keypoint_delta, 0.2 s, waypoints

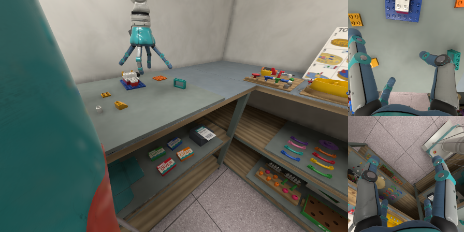R 520 -27 -135, 0 100 0, -61 0 79, 126, tips 0 -73 123, 72 0 123, 0 72 123, -72 0 123. L -110 102 474, -4 100 1, 12 -1 99, 75, tips 0 44 123, 96 0 109, 0 -44 123, -96 0 109. Base. Head 52 34. Camera 224, 0 57 82, 100 0 0

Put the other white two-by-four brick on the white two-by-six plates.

R500500500500500500500500500t500500500i500500500m500500500r500500500 L540502450522500502476499504t500500500i500500500m500500500r500500500 B500500500 E500500
